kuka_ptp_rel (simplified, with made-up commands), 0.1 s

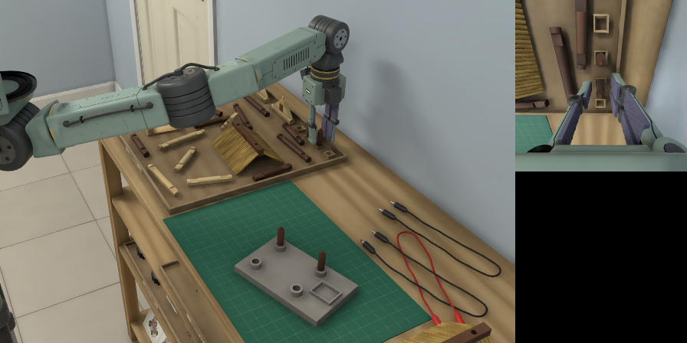R joints 36 106 -96 53 -74 94 -74, 880 -112 42, 0 0 -100, 100 1 0, 30. Torso joints 590. Base. Camera 159 -1139 779, 39 73 -56, 88 -47 1

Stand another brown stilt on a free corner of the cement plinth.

GRIP(0.1)
